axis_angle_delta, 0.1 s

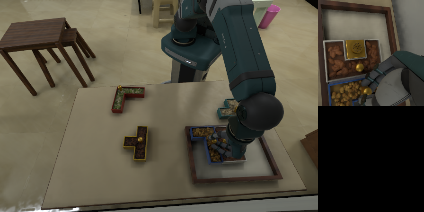R 480 424 855, -4 -57 -82, 11 81 -57, 13, tips 14 28 125, 24 57 126, 6 57 126. Base. Camera 737 400 1346, -42 -36 -83, -64 77 -1

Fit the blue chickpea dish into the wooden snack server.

position: -0.1 -0.3 -0.4; gripper: 0.0; thumb: 0.0 0.7 -0.2; index: -0.1 -0.5 -0.2; middle: 0.0 -0.4 -0.2
base: 0.0 0.0 0.0
